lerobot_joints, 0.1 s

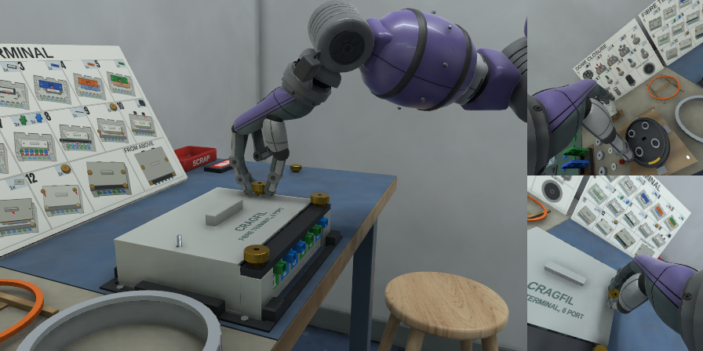R joints 22 29 -30 117 4 -80 45, 423 -156 72, 0 1 -100, 99 -11 0, 15, tips 15 32 124, 24 60 125, 6 64 125, -10 43 56. L joints 64 91 -57 125 62 -55 43, 411 353 255, 0 0 -100, -100 0 0, 96, tips 15 12 123, 21 -106 124, 4 -106 125, -13 -107 122. Torso joints 510. Base. Camera 156 400 245, 41 -88 -25, -91 -42 -1
{"right_j1.pos": 21.8, "right_j2.pos": 29.2, "right_j3.pos": -30.5, "right_j4.pos": 117.3, "right_j5.pos": 4.4, "right_j6.pos": -79.9, "right_j7.pos": 45.3, "right_grip.pos": 16, "right_thumb_x.pos": 14.5, "right_thumb_y.pos": 31.9, "right_thumb_z.pos": 124.4, "right_index_x.pos": 24.4, "right_index_y.pos": 60.3, "right_index_z.pos": 125.2, "right_middle_x.pos": 6.2, "right_middle_y.pos": 63.6, "right_middle_z.pos": 124.9, "right_ring_x.pos": -10.4, "right_ring_y.pos": 43.4, "right_ring_z.pos": 55.6, "left_j1.pos": 64.1, "left_j2.pos": 90.8, "left_j3.pos": -57.2, "left_j4.pos": 124.8, "left_j5.pos": 61.7, "left_j6.pos": -54.6, "left_j7.pos": 43.4, "left_grip.pos": 100, "left_thumb_x.pos": 15.0, "left_thumb_y.pos": 12.0, "left_thumb_z.pos": 123.1, "left_index_x.pos": 21.1, "left_index_y.pos": -105.7, "left_index_z.pos": 124.2, "left_middle_x.pos": 3.9, "left_middle_y.pos": -106.2, "left_middle_z.pos": 125.3, "left_ring_x.pos": -12.6, "left_ring_y.pos": -106.9, "left_ring_z.pos": 121.5, "t1.pos": 510.4, "forward.pos": 0.0, "left.pos": 0.0, "turn_left.pos": 0.0}

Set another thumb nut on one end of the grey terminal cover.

{"right_j1.pos": 21.6, "right_j2.pos": 24.1, "right_j3.pos": -30.4, "right_j4.pos": 116.7, "right_j5.pos": -4.5, "right_j6.pos": -87.0, "right_j7.pos": 52.4, "right_grip.pos": 17, "right_thumb_x.pos": 14.4, "right_thumb_y.pos": 31.0, "right_thumb_z.pos": 124.3, "right_index_x.pos": 24.4, "right_index_y.pos": 61.3, "right_index_z.pos": 125.2, "right_middle_x.pos": 6.2, "right_middle_y.pos": 64.6, "right_middle_z.pos": 124.9, "right_ring_x.pos": -10.4, "right_ring_y.pos": 43.0, "right_ring_z.pos": 55.6, "left_j1.pos": 64.2, "left_j2.pos": 90.8, "left_j3.pos": -57.1, "left_j4.pos": 124.9, "left_j5.pos": 61.6, "left_j6.pos": -54.7, "left_j7.pos": 43.5, "left_grip.pos": 100, "left_thumb_x.pos": 15.0, "left_thumb_y.pos": 12.0, "left_thumb_z.pos": 123.1, "left_index_x.pos": 21.1, "left_index_y.pos": -105.6, "left_index_z.pos": 124.2, "left_middle_x.pos": 3.9, "left_middle_y.pos": -106.2, "left_middle_z.pos": 125.3, "left_ring_x.pos": -12.6, "left_ring_y.pos": -106.9, "left_ring_z.pos": 121.5, "t1.pos": 510.3, "forward.pos": 0.0, "left.pos": -0.2, "turn_left.pos": 0.0}
